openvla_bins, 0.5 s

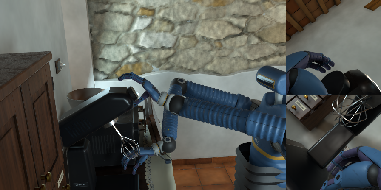R -64 381 1600, -60 80 7, -75 -53 -40, 46, tips 16 12 145, 23 74 142, 6 74 142, -10 74 137. L -74 -11 1390, -95 19 26, 27 91 31, 116, tips 15 33 136, 23 -111 142, 6 -111 142, -11 -112 137. Camera 932, -5 -95 -32

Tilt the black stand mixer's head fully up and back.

128 128 128 128 128 128 128 127 126 127 128 128 128 128 128 128 128 128 128 67 76 109 129 138 95 241 128 126 128 128 128 128 128 128 128 128 128 128
